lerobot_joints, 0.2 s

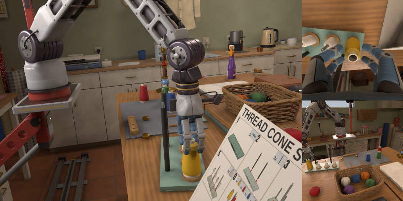R joints 43 52 88 0 40 50, 675 -437 121, 0 -1 -100, -6 -100 1, 47, tips 18 -31 146, 18 31 146, -18 32 146, -18 -31 147. Torso joints 523. Base. Camera 500 -1141 458, 10 96 -27, 99 -13 -8
{"j1.pos": 43.4, "j2.pos": 52.0, "j3.pos": 87.8, "j4.pos": -0.3, "j5.pos": 39.7, "j6.pos": 50.0, "grip.pos": 37, "thumb_x.pos": 18.4, "thumb_y.pos": -31.3, "thumb_z.pos": 146.1, "index_x.pos": 18.4, "index_y.pos": 31.4, "index_z.pos": 146.4, "middle_x.pos": -18.4, "middle_y.pos": 31.7, "middle_z.pos": 146.4, "ring_x.pos": -18.4, "ring_y.pos": -31.2, "ring_z.pos": 146.8, "t1.pos": 523.4, "forward.pos": 0.0, "left.pos": 0.0, "turn_left.pos": 0.0}

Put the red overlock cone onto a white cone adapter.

{"j1.pos": 43.3, "j2.pos": 47.2, "j3.pos": 88.3, "j4.pos": -0.2, "j5.pos": 44.0, "j6.pos": 50.1, "grip.pos": 37, "thumb_x.pos": 18.3, "thumb_y.pos": -31.7, "thumb_z.pos": 146.0, "index_x.pos": 18.4, "index_y.pos": 31.1, "index_z.pos": 147.2, "middle_x.pos": -18.4, "middle_y.pos": 32.4, "middle_z.pos": 146.8, "ring_x.pos": -18.4, "ring_y.pos": -32.1, "ring_z.pos": 146.7, "t1.pos": 523.5, "forward.pos": 0.0, "left.pos": 0.0, "turn_left.pos": 0.0}
